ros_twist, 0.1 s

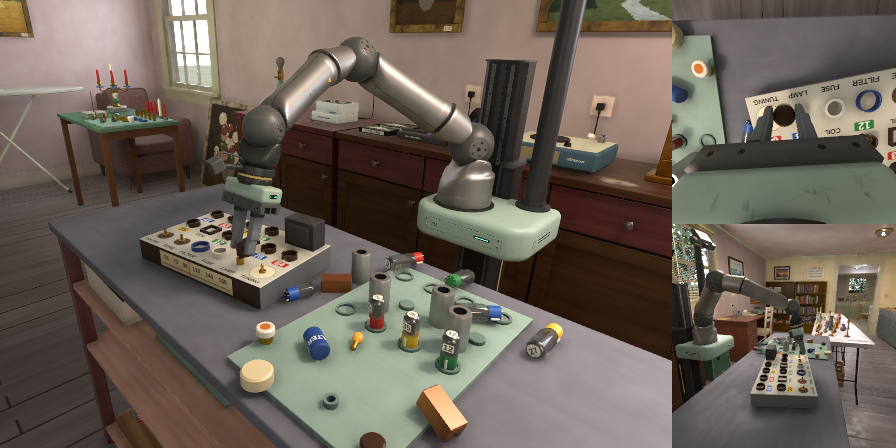R 699 -96 107, 28 2 -96, 8 -100 0, 30. Base. Camera 1118 555 460, -67 -65 -37, -70 71 2

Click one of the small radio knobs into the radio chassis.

twist: {linear: {x: 0.032, y: -0.283, z: -0.003}, angular: {x: -0.04, y: -0.02, z: -0.43}}
gripper: {position: 0.000}
cmd_vel: {linear: {x: 0.000, y: 0.000}, angular: {z: 0.00}}
